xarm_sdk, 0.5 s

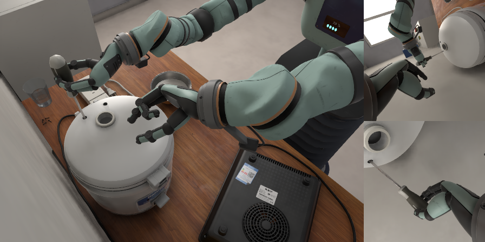R 749 -263 393, 71 -70 -10, 70 71 -4, 23, tips 12 20 104, 20 56 106, 5 56 105. L 723 -45 427, 85 -25 -47, 28 96 0, 15, tips 13 -20 104, 13 -59 105, 5 -37 62. Camera 834 185 778, -39 -45 -80, -76 65 1
right.set_servo_cartesian([749.1, -263.4, 393.2, -159.6, 83.7, 155.7])
right.set_gripper_position(245)
right.move_thumb(12.4, 20.2, 104.5)
right.move_index(19.7, 56.0, 105.6)
right.move_middle(5.2, 56.0, 105.2)
left.set_servo_cartesian([722.9, -45.4, 427.1, -179.9, 62.1, 163.7])
left.set_gripper_position(162)
left.move_thumb(12.8, -19.9, 104.4)
left.move_index(12.6, -59.0, 105.0)
left.move_middle(5.0, -36.8, 62.5)

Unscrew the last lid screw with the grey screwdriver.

right.set_servo_cartesian([742.5, -266.7, 390.4, -168.4, 84.8, 168.3])
right.set_gripper_position(89)
right.move_thumb(16.6, 37.8, 99.6)
right.move_index(18.9, 46.2, 102.5)
right.move_middle(4.6, 47.7, 102.3)
left.set_servo_cartesian([723.4, -46.5, 426.8, -180.0, 62.1, 163.6])
left.set_gripper_position(159)
left.move_thumb(13.0, -19.9, 104.4)
left.move_index(12.4, -59.2, 105.0)
left.move_middle(5.0, -36.7, 62.8)
